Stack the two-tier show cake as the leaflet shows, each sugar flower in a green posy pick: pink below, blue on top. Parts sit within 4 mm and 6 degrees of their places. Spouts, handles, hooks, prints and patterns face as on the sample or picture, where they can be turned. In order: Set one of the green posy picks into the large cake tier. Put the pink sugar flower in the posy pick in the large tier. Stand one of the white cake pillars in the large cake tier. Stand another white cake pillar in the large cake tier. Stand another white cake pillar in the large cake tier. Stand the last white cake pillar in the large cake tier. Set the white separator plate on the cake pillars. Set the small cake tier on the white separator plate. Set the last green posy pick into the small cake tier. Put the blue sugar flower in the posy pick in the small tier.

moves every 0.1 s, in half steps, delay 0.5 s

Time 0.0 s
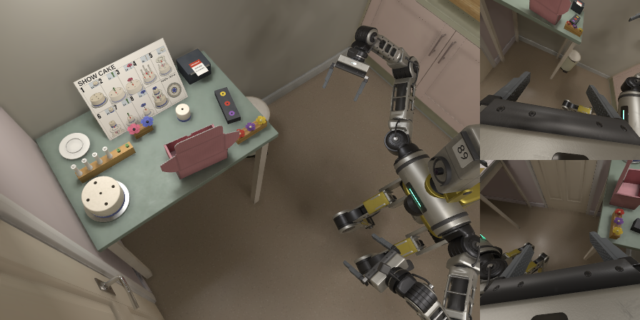C563 R592774458465565433411498545110e667785499 L592781319456557569575481563110e660804261

hold
R500498500 L500498500
R500490500e500490500 L500490500e500490500
R500480500e500480500 L500480500e500480500
R500470500e500470500 L500470500e500470500
R500464500e500464500 L500464500e500464500
R500456500e498456499 L500456500e499456502
R500450500e496454498 L500450500e496454503
R500454500e498456499 L500454500e497456501
R500458500e500458500 L500458500e500458500
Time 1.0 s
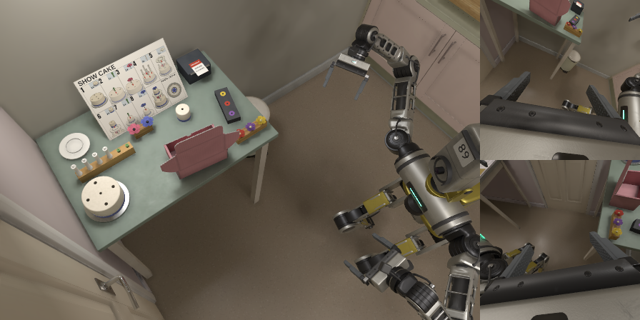C563 R592771458465565433411498545110e667781499 L592778319456557569575481563110e660800261

R500458500e500460500 L500458500e500458500
R500460500e500462500 L500462500e500460500
R500460500e500462500 L500462500e500462500
R500462500e500462500 L500462500e500462500
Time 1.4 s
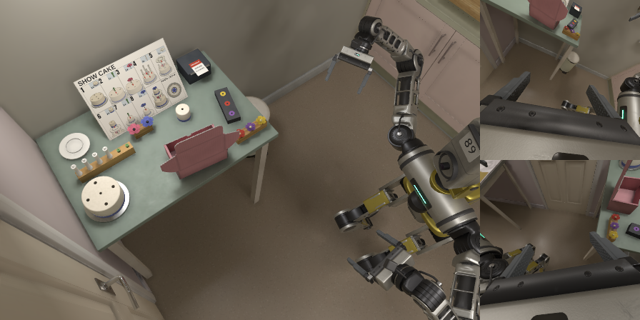C563 R592761458465566433411498545110e666771499 L592768319456557569575481563110e660790261

R500462500e500462500 L500460500e500462500
R500464500e502462501 L500462500e500462500
R500460500e500460500 L500460500e500460500
R500460500e500460500 L500460500e500460500
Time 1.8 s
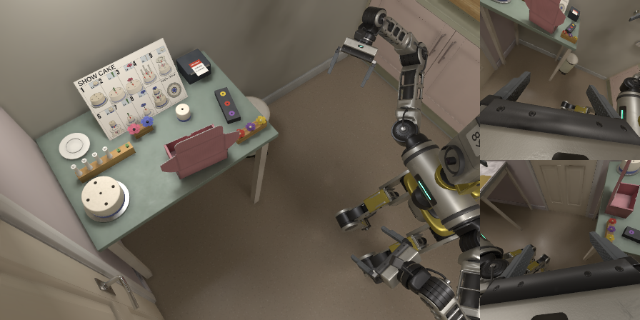C563 R592752458465566433411498545110e666763499 L592760319456557569575481563110e660781261

R500462500e500460500 L500462500e500462500
R500460500e500460500 L500460500e500460500
R500460500e500462500 L500462500e501460498
R500460500e500460500 L500462500e500460500
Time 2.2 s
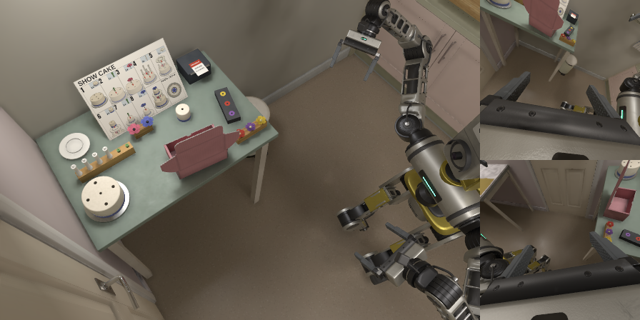C563 R592744458465565433411498545110e666754499 L592751319456557569575481563110e660773261

R500462500e500460500 L500460500e500460500
R500462500e500460500 L500460500e500460500
R500462500e500462500 L500462500e500462500
R500462500e500462500 L500462500e500462500
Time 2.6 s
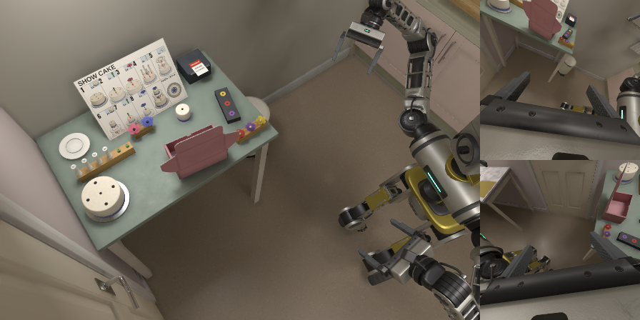C563 R593735458465565433411498545110e666745499 L592742319456557569575481563110e660764261

R500462500e500462500 L500464500e500462500
R500462500e500462500 L500462500e500462500
R500462500e500462500 L500462500e500462500
R500466500e502464501 L500466500e501464498
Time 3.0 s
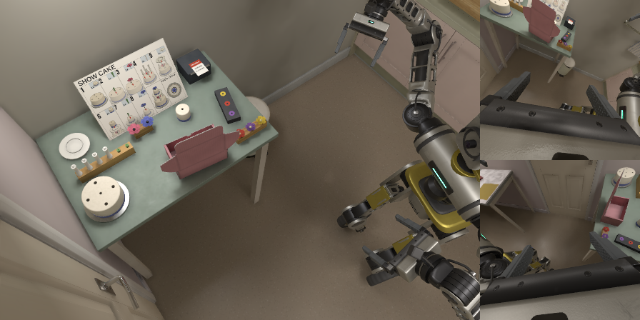C563 R592726458465566433411498545110e666737498 L593733319456557569575481563110e660756261

R500476500e504470505 L500476500e505470496
R500486500e503482504 L500486500
hold
hold
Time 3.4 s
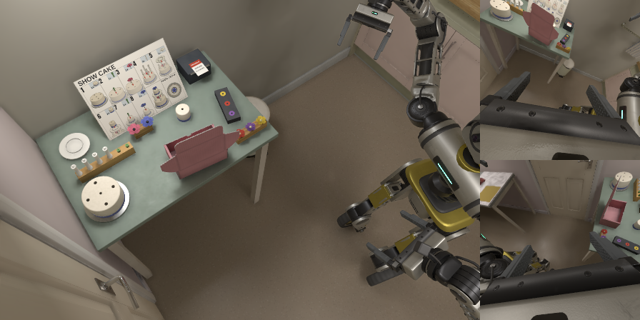C563 R592718458465565433411498545110e666728498 L592725319456557569575481563110e660747261

hold
hold
L519498503
L540498506
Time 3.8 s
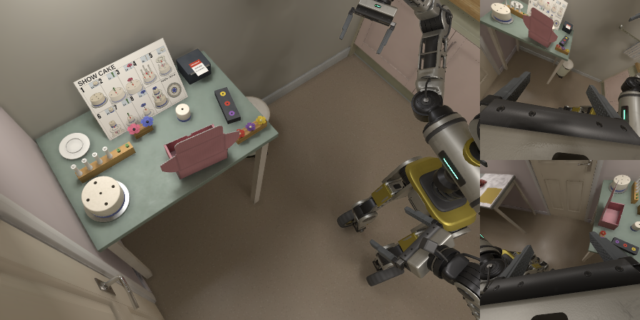C563 R593714458465565433411498545110e667724499 L593721319456557569575481563110e661743261

L564498508
L581500510
L581500510
L570500509
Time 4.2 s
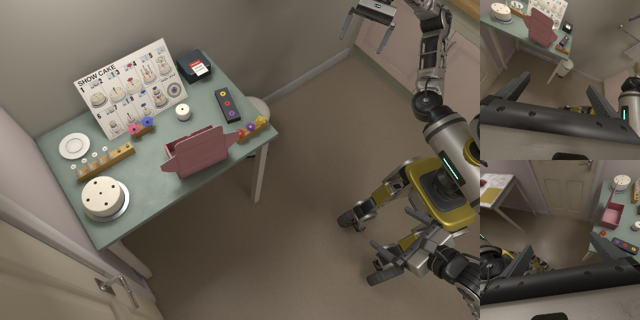C563 R592714458465565433411498545110e667724499 L593721319456557569575481563110e661743260

L551500507
L531500506
L514498503
hold
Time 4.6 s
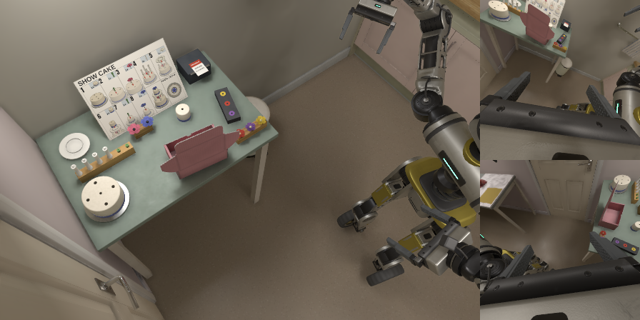C563 R593714458465565433411498545110e667724499 L607721321455557569575481564110e671745256

hold
hold
R497502501
R485512506499504497500
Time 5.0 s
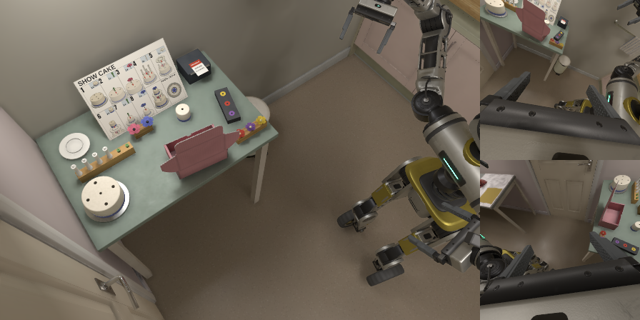C563 R593714458465565433411498545110e667724499 L617721322456557569575481564110e676745254

R466532513498512492500e482518508
R444558520496520486500e470530513
R422584522496526482500e457538516
R405606519496530478500e446546516
R397626510500532475500e436550513
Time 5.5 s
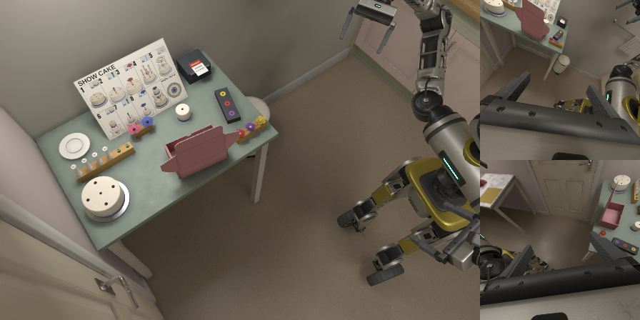C563 R592714458465565433411498545110e666724499 L617721322456557569575481563110e676745254

R392640494504534475500e425554507
R391648475509532480500e416556500
R397648455513526484500e413552492
R406640438516520491500e410548485
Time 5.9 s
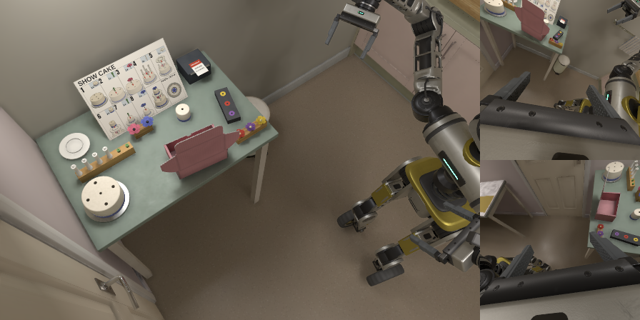C563 R578729462462568437420509559110e657733502 L617721322456557569575481563110e676745254

R418626421518516496500e413544476
R430606412517510502500e417536469
R444588410515504506500e427528467 Le502500501
R458568414513500509500e436520467
